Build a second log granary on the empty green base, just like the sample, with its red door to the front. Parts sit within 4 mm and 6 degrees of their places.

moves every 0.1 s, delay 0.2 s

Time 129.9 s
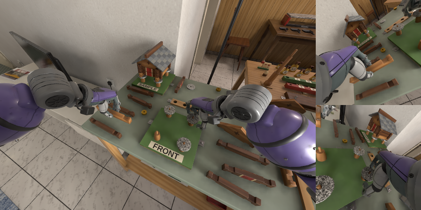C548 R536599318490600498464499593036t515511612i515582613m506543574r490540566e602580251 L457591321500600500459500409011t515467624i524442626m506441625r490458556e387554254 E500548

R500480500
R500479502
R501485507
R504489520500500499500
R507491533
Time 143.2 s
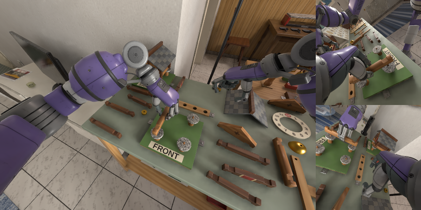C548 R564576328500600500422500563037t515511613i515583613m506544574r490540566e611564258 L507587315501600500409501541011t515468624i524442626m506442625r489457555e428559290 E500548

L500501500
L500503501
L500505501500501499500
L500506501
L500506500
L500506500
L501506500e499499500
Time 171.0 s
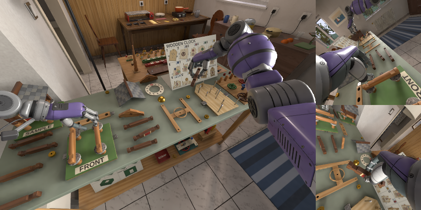C548 R549586376500600500410500543011t515534625i524560625m506560625r489543556e572552298 L433599311519598508412521457028t515475624i524431625m506432625r490460566e381559230 E500548

hold
B499501504
B496505515
B491510530
B485515545
B481518558
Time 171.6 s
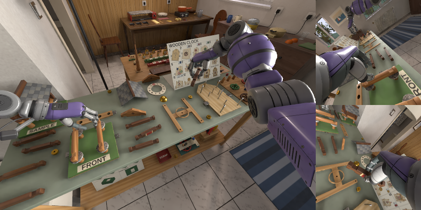C548 R549586376500600500410500543011t515534625i524560625m506560625r489543556e571552297 L433599311519598508412521457028t515475624i524431625m506432625r490460566e381559229 E500548

B478521567
B477522572
B477522573
B478521568
B480519561
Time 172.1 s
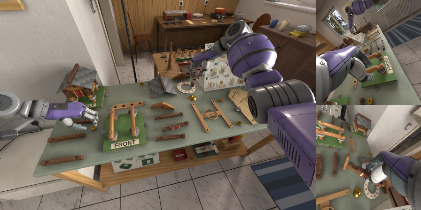C548 R549585376500600500410500543011t515534625i524560625m506560625r489543556e572552298 L433600311520598508412521457028t515475624i524431625m506432625r490460566e381559229 E500548

B484515549
B489511535
L502500501500500501500 B494506520
hold
L501500501
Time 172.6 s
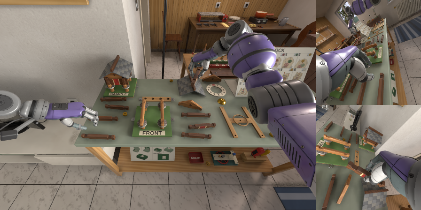C548 R549585376500600500410500543011t515534625i524560625m506560625r489543556e572552298 L433600312519598509412521457028t515475624i524431625m506432625r490460566e382559230 E500548

hold
hold
hold
hold
hold
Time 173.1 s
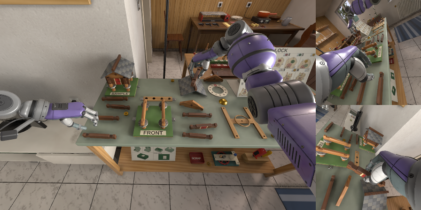C548 R549586376500600500410500543011t515534625i524560625m506560625r489543556e572552298 L433599312519598508412521457028t515475624i524431625m506432625r490460566e381559230 E500548

R495502496500503500500 L500502504499497500500
R488504490500507500500 L499503508499493501500
R480508483500513500500 L497506513498488502500
R473510477500517501500 L497507516498484502500
R469512474500518501500 L497508519498482502500
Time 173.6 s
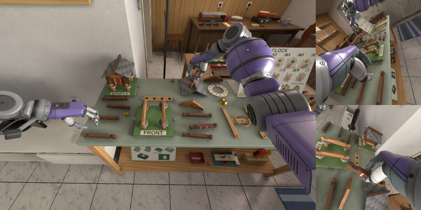C548 R546587373500600500413500550011t515534625i524560625m506560625r489543556e573557295 L433601314517598508415519450028t515475624i524431625m506432625r490460566e381559230 E500548

R469511473501518501500 L496509520497482502500
R468512473501519501500 L496509520497482502500
R468511474500519501500 L496509520497482502500
R467512473499519501500t503520493 L496509520498481503500
R469511474500519501500 L496509519498482503500
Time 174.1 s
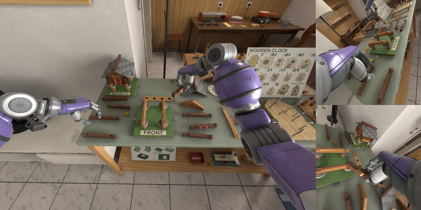C548 R530593360500600502435498576011t515534625i524560625m506560625r489543556e574577283 L430605324511599507435513425028t515475624i524431625m506432625r490460566e382561234 E500548

R469512474500519501500 L497508520498482502500
R468511474500519501500 L497508520497482502500
R468511474500519500500 L496509520497482503500
R468511474500519500500e483510492 L496509520497481503500
R469511475500518501500e490503498 L496509520498481503500
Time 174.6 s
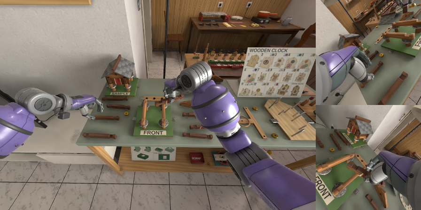C548 R511600344499600502469497595011t515534625i524560625m506560625r489543556e563591273 L428611336505600504467505406028t515475624i524431625m506432625r490460566e389570243 E500548

R470512475500518501500e491500502 L497509520498482503500
R473515477500516500500e489501501 L497512517498485502500
R479516483500513500500e486504497 L498515512498488502500
R488515490500508500500 L499515507499493501500
R495513496 L500512503
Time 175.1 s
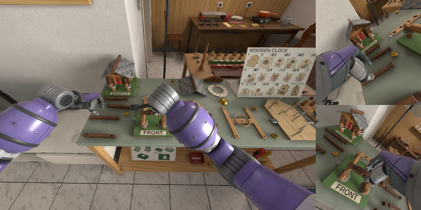C548 R497607332499600504499496600011t515534625i524560625m506560624r489543556e557593272 L426617345500600500496500400028t515475624i524431625m506432625r490460566e397577251 E500548

R499508499 L500507501
hold
hold
hold
R500502500
R500504500499499501500
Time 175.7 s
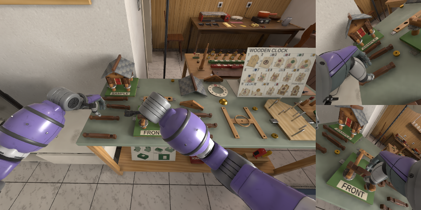C548 R495610331499600503502497600011t515534625i524560625m506560624r489543556e556594270 L426620346500600500498500400028t515475624i524431625m506432625r490460566e399579251 E500548

R501506500
R501507500
R500508500
R500508500
R500508499
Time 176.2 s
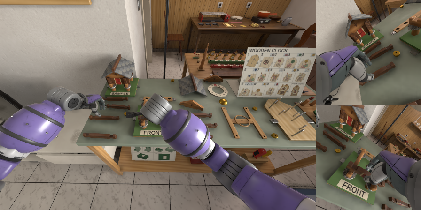C548 R495613331498600503501497600011t515534625i524560625m506560624r489543556e556595269 L426620346500600500498500400028t515475624i524431625m506432625r490460566e399579251 E500548

R500507499
R500504500
R500502500
hold
hold
R500502500t501511497i499495499m500496499 L500500500
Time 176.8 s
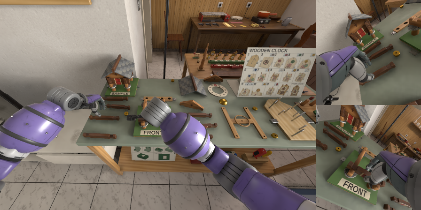C548 R495616331498600503501497600011t515534625i524560625m506560624r489543556e557596268 L426620346500600500498500400028t515475624i524431625m506432625r490460566e399579251 E500548

Rt500501500i500500501m500499500
Rt500499500i500501500m500501500
Rt500498500i500501500m500502500
Ri500502499
Rt500498500i500503500m500503500
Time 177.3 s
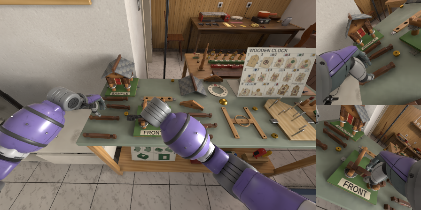C548 R495616330498600503501497600015t515532625i524561626m506562625r489543556e557596268 L426620346500600500498500400028t515475624i524431625m506432625r490460566e399579251 E500548

Rt500495500i500505500m500504500r500499504
Ri500503500m500503500r500499505
Rr500499506
Rt500500499r501499505
Rr501499505 L500504500
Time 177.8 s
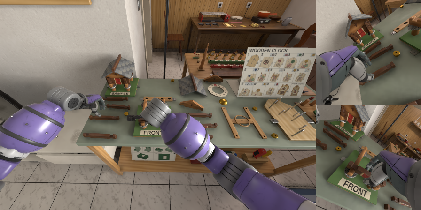C548 R495617330498600503501497600024t515527625i524566625m506566625r489542561e557596268 L426620346500600500498500400028t515475624i524431625m506432625r490460566e399579251 E500548

L499510500
L499516500
L499520500
Rr500500501 L500520500
Ri500501500 L500519500
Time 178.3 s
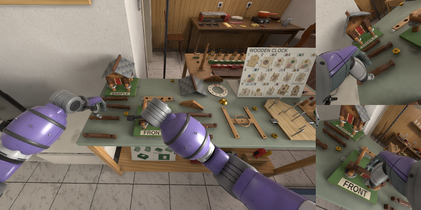C548 R495617330498600503501497600023t515528624i524566625m506566625r490541565e557596268 L425626346500600500498500400028t515475624i524431625m506432625r490460566e400581251 E500548

L500516500t500495500i500504500m500505500
L500513500
L500508500t500495500m500505500
L500504500t500496500i500504500m500505500
Lt499496500m500505500
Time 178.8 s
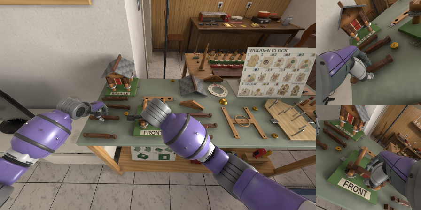C548 R495617330498600503501497600023t515528624i524567625m506566625r490541566e557596268 L425633346500600500498500400019t516470624i524435625m506437625r490460566e402583250 E500548

Lt499496500i500504500m500505500
Lt500501500i500504500m500500499
Li500504500m500500499
Lt500498499i500499500m500502499
Lt501489497i499501499m499506498r500500499
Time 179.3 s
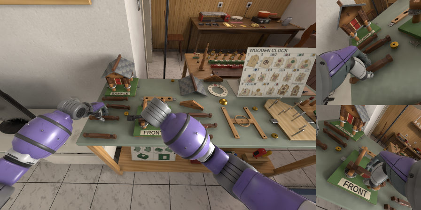C548 R495617330498600503501497600023t515528624i524567625m506566625r490541566e557596268 L425634346500600500498500400015t515470625i524440625m507440625r490460566e402583250 E500548

Lt501481495i499505498m499509497r500500497
Lt502479493i498509497m499511496
L500498500r500500497
L500494500t501481493m500511495r500500497
L500485500
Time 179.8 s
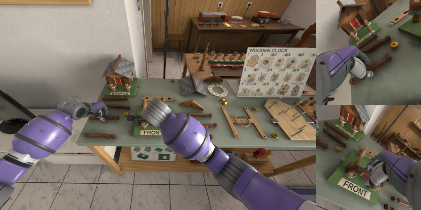C548 R495617330498600503501497600023t515528624i524567625m506566625r490541566e557596268 L425634346500600500498500400011t516466624i523440625m506441626r490460563e402583250 E500548

L500473500r500500497
L500468500
L500473500r500499497
L500482500
L499491500
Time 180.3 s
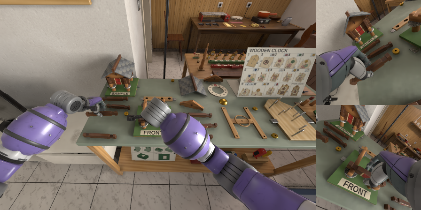C548 R495617330498600503501497600023t515528624i524567625m506566625r490541566e557596268 L426621346500600500498500400011t516466624i523440625m507441626r490460559e399579251 E500548

L500498500t500481493r500499498
hold
hold
Lr500499500
R500498500
R500490500
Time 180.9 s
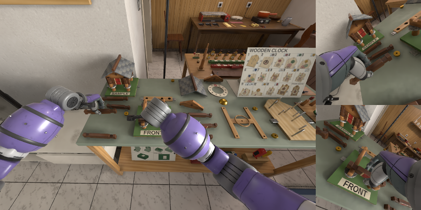C548 R495617330498600503501497600023t515528624i524567625m506566625r490541566e557596268 L425619346500600500498500400011t515466624i523440625m507441626r490458556e399579251 E500548

R501481500t500498500i500502500m500503500
R503479500
R509483498e507494508
R525486495499501500500e527491507
R541488492499502500500e540492500
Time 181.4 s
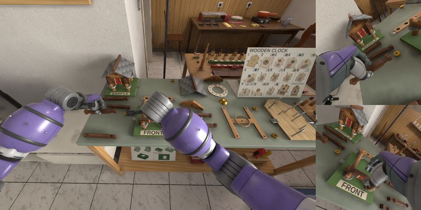C548 R496609330498600503501497600027t515526624i524568625m506568625r490541566e556594270 L425619346500600500498500400011t515466624i523440625m507441626r490457556e399579251 E500548

R551492489499502499500e544496489
R555497488499502499500e545498481
R555503488499503499500e546497475
R554510488
R553515489499502499500 Lt500482493i500508497m499512494
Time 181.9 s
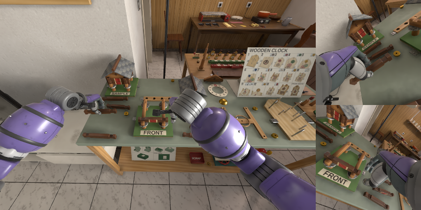C548 R523606325499600502505498600028t515526624i524569625m506569625r490541566e580591264 L425619346500600500498500400011t515466624i523440625m507441626r490457556e399579251 E500548

R552519489499502500500 L500500500500500501500
R545522491499502500500e532493463
R538523492499502499500e524493467
R524521495
R511516498
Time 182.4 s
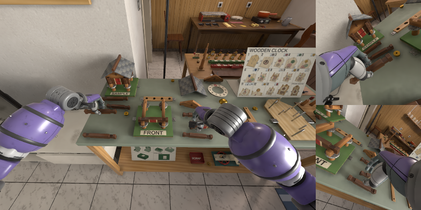C548 R548616320499600500508500600028t515526624i524569625m506569625r490541566e600587245 L425619346500600500498500400011t515467624i524441625m507441625r490457556e399579251 E500548

hold
R500503500
hold
hold
hold
R500507500
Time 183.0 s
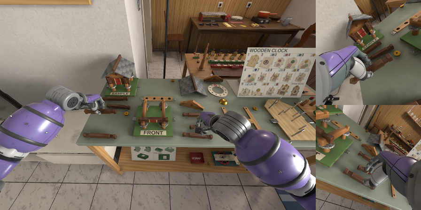C548 R551620319500600500509500600028t515526624i524569625m506569625r490541566e601587242 L425619346499600500498500400011t515467624i524441625m507441625r490457556e399579251 E500548

R500514500
R500519499
R500520499
R500519500
R499517500t500502500i500497500m500498500
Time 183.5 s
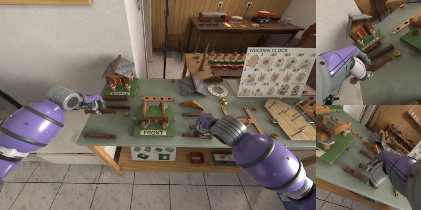C548 R551626319500600500509500600028t515526624i524569625m506569625r490541566e601588240 L425619346499600500498500400011t515467624i524441625m507441625r490457556e399579251 E500548

R500514500t500504500i500495500m500496500
R500511500i500495500m500496500
Rt500504500i500495500m500496500
R500502500t500503500i500495500m500496500
Rt500503500i500495500m500496500
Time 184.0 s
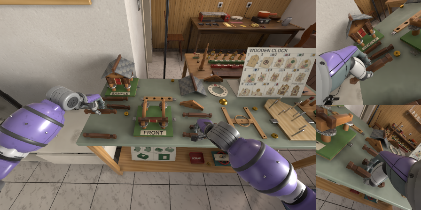C548 R551634319500600500509500600019t515530624i524563625m506564625r490541566e599590238 L425619346499600500498500400011t515467624i524441625m507441625r490457556e399579251 E500548

Rt500503500i500495500m500496500
Rt500499500i500500499m500496500
Ri500500499m500495500
Rt500504499i499496499m500499499
Rt501513497i499492499m500497498r500500498 Lt501481494i498506498m498512494
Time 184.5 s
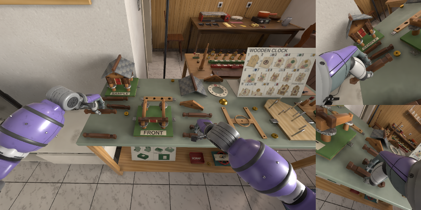C548 R551634319500600500509500600014t515530624i524560625m506559625r490541566e599590238 L425619346499600500498500400011t515467624i524441625m507441625r490457556e399579251 E500548

Rt502520494i498490498m499495497r500500497
Rt502521493i498490496m499492496
R500497500i498488495r500500497
R500491500r500500497
R500479500i498489496r500500497
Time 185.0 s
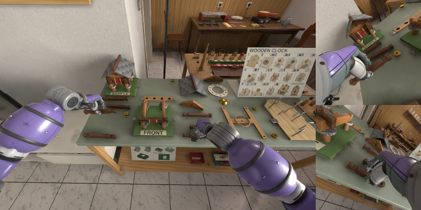C548 R551633319500600500509500600011t515532624i524558625m506559625r490541563e599590238 L425619346499600500498500400011t515467624i523440625m506442625r490457556e399579251 E500548

R500470500t503520493r500500497
R500469500
R500476500r500501497
R500487500
hold
